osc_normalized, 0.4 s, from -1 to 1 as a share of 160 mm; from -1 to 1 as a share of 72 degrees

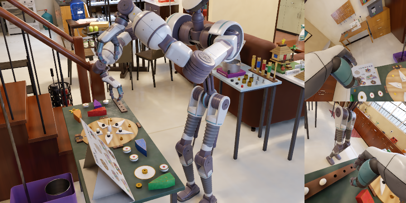R 389 -471 896, 2 2 -100, -32 95 1, 39, tips 22 28 153, 30 88 154, 6 87 155. L 694 6 1371, -1 0 -100, -100 0 1, 50, tips 22 -23 153, 30 -93 155, 6 -93 154. Camera 1435 1262 1819, -56 -70 -43, -77 64 -3

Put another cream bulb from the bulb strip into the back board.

[-0.256, -0.457, -0.034, -0.001, -0.001, 0.482, 0.35, 0.000, 0.000, 0.000, 0.000, 0.000, 0.000, 0.000, 0.000, 0.000, 0.000, 0.000, 0.000, 0.000, 0.000, 0.000, 0.15, 0.000, 0.000, 0.000, 0.000, 0.000, 0.000, 0.000, 0.000, 0.000]
